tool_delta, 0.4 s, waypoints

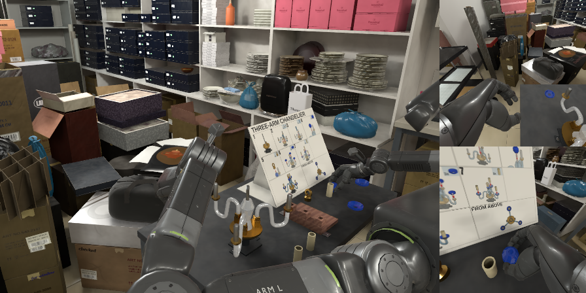R 479 643 1222, -52 85 0, 0 0 100, 33, tips 15 21 124, 24 68 126, 6 70 125, -10 40 60, -21 39 55. L -78 414 725, 21 86 46, 91 0 -41, 24, tips 15 -28 124, 24 -66 125, 6 -66 125, -10 -40 66, -22 -39 60. Base. Camera 666, 0 36 93, 100 -1 0

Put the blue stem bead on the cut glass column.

R527494468500500500485t501513497i499494499m500493498r500501496l500501497 L500500500500500500501t500500500i500500500m500500500r500500500l500500500
